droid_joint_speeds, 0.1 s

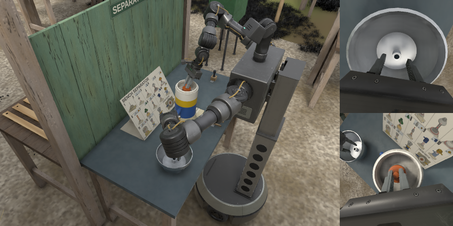R joints 117 0 -98 120 -58 -3 -22, 402 89 283, 22 36 -91, 83 -56 -3, 15. L joints 103 78 -130 137 -69 -18 -129, 281 438 70, 0 0 -100, -100 7 1, 56. Torso joints 716. Base. Camera -134 1179 1194, 37 -62 -69, -86 -52 0

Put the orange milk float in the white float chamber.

[-0.10, -0.01, -0.08, -0.01, 0.03, -0.11, -0.05, 0.88, -0.87, -0.05, 0.56, -0.25, 0.20, -0.21, -0.23, 0.49, 0.014, 0.000, 0.000, 0.00]
